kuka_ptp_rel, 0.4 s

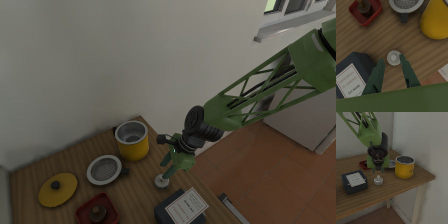R joints 6 36 108 58 24 85, 905 -10 88, 40 30 -87, 60 -80 0, 38. Torso joints 552. Base. Camera 746 299 660, 32 -69 -65, -90 -43 1

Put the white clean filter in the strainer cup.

PTP_REL {A1 -0.32, A2 2.44, A3 0.06, A4 5.16, A5 -1.40, A6 -5.32}
